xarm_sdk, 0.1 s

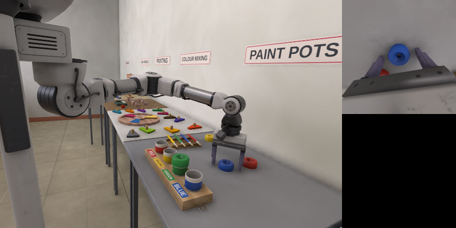R 693 -283 798, 0 0 -100, -36 93 0, 85. Base. Camera 97 -594 1130, 67 70 -23, 73 -68 5
arm.set_servo_cartesian([693.3, -283.1, 797.9, 179.9, -0.1, -158.6])
arm.set_gripper_position(655)
base.move(0.0, 0.0, 0.0)

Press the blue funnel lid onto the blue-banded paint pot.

arm.set_servo_cartesian([693.1, -283.1, 798.2, 179.9, -0.1, -158.6])
arm.set_gripper_position(385)
base.move(-0.1, 0.1, 0.0)
